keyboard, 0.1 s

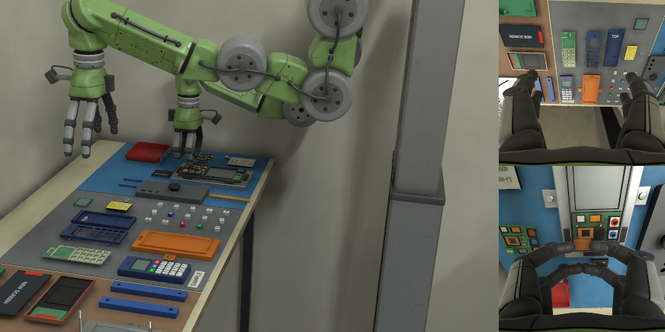R -137 714 1853, -1 100 0, -20 0 -98, 18, tips 18 -16 131, 18 18 131, -18 6 130, -18 -6 130. L -296 506 1408, 0 100 0, 20 0 98, 126, tips 18 74 147, 18 -74 147, -18 -74 147, -18 74 147. Base. Camera 1616, 1 37 93, 100 -4 0

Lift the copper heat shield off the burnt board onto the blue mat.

R> a14 w12 x15
